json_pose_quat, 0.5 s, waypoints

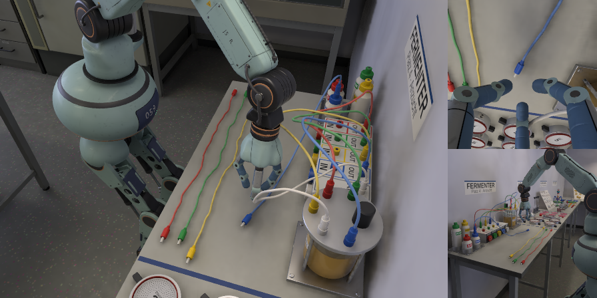R 498 -289 112, -3 -17 -99, 94 -34 2, 32, tips 0 -24 146, 21 12 147, -21 12 147. Base. Camera 602 -827 756, -23 69 -69, 95 31 -1
{"arm": {"position": [0.498, -0.289, 0.112], "rotation": [0.059, 0.817, 0.571, -0.062], "gripper": 0.032, "thumb": [0.000, -0.024, 0.146], "index": [0.021, 0.012, 0.147], "middle": [-0.021, 0.012, 0.147]}, "base": [0.000, 0.000, 0.000]}

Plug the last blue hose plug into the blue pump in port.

{"arm": {"position": [0.495, -0.308, 0.070], "rotation": [0.024, 0.766, 0.626, -0.142], "thumb": [0.000, -0.024, 0.147]}}
